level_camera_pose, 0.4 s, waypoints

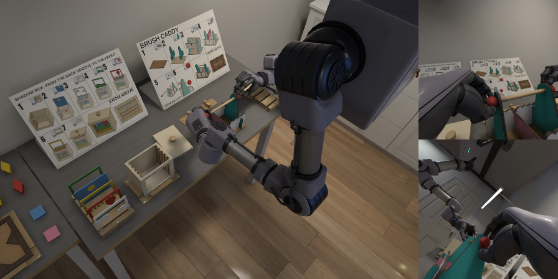R 166 865 911, -70 34 -63, -27 -94 -21, 30, tips 15 24 125, 23 70 125, 5 69 125, -11 40 66, -27 38 59. L 29 865 782, 17 68 71, 60 50 -62, 15, tips 15 -32 124, 22 -64 125, 5 -60 125, -12 -43 56, -28 -40 51. Base. Camera 1828, 4 79 61, 100 -5 0
R541716478430534437473406479030t500500500i500500500m500500500r500500500l500500500 L507716445517568571560550438015t500500500i500500500m500500500r500500500l500500500 B500500500

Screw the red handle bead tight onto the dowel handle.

R542716477414525455517432429030 L507716445517568571560550438001t505473489i498522491m500504498r500501501l500501501
